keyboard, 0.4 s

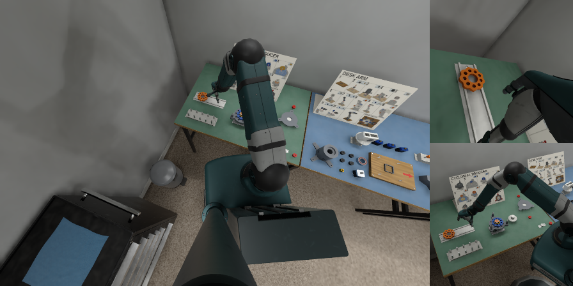R 6 804 670, 3 100 0, -28 0 96, 67, tips 15 -9 124, 15 103 125, 7 43 74. Base. Camera 926, 0 93 36, 100 0 0

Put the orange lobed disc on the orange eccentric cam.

> a72 f25 w50 q6 l1 x1
